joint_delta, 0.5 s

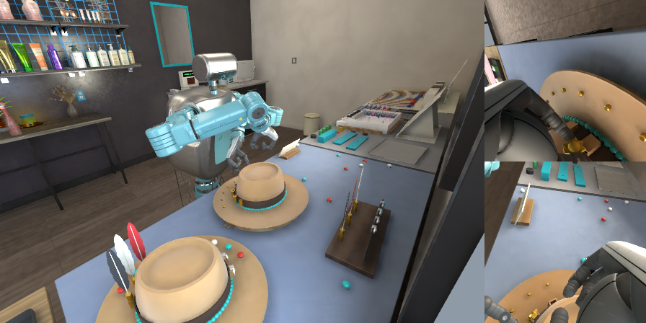R joints 115 67 -85 103 122 -82 3, 453 -257 993, -46 14 -88, 67 70 -24, 8, tips 18 31 106, 18 63 108, 6 43 74. L joints 92 -13 -87 103 43 -65 -29, 383 -244 891, 75 -28 -60, 54 78 31, 10, tips 15 -30 124, 15 -65 125, 7 -45 63. Torso joints 184. Base. Camera 716 -978 1320, -38 81 -44, 92 40 -6

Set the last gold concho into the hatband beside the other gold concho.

R500500500500499500501501t500500500i500500500m500500500 L494498490492474512500490t501486496i502514496m500500500 B500500500
